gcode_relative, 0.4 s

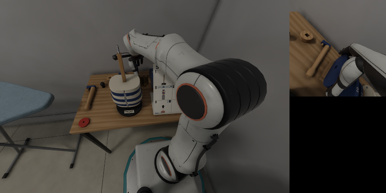R 621 135 89, -6 -13 -99, 99 11 -7, 136, tips 22 -20 171, 31 159 173, 6 153 177, -21 176 162, -47 155 141. Base. Camera 18 147 538, 64 -8 -76, -13 -99 0

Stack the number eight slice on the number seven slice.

G91 G1 X-0.8 Y-2.6 Z22.9 A0.6 B-0.8 C-1.5 S136.0
